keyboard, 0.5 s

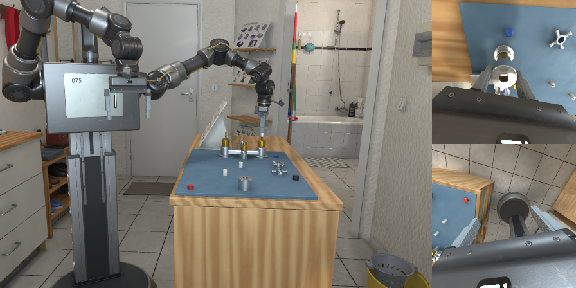R -275 148 1085, 0 100 0, -90 0 -44, 110. L 239 281 1673, -1 100 0, -21 0 -98, 49. Base. Camera 1292, 1 21 98, 100 -3 0

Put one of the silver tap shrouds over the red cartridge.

L> f12 x10
